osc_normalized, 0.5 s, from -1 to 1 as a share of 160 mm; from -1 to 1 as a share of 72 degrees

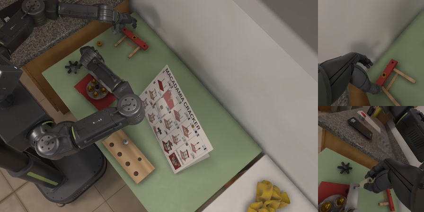R 416 81 190, 0 1 -100, 35 94 1, 11, tips 12 24 105, 21 46 106, 6 50 105, -8 36 47, -18 35 43. L 680 106 152, 0 0 -100, -98 21 0, 58, tips 12 -4 105, 20 -75 105, 6 -75 106, -8 -34 55, -18 -33 50. Base. Camera 155 -612 1550, 25 21 -94, 74 -67 4

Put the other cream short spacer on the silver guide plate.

[-0.003, 0.000, -0.023, 0.000, 0.000, 0.000, 1.00, 0.000, 0.000, 0.000, 0.000, 0.000, 0.000, 0.000, 0.000, 0.000, 0.000, 0.000, 0.000, 0.000, 0.000, 0.000, 0.000, 0.000, 0.000, 0.000, 0.000, 0.000, -0.44, 0.000, 0.000, 0.000, 0.000, 0.000, 0.000, 0.000, 0.000, 0.000, 0.000, 0.000, 0.000, 0.000, 0.000, 0.000, 0.000, 0.000, 0.000]
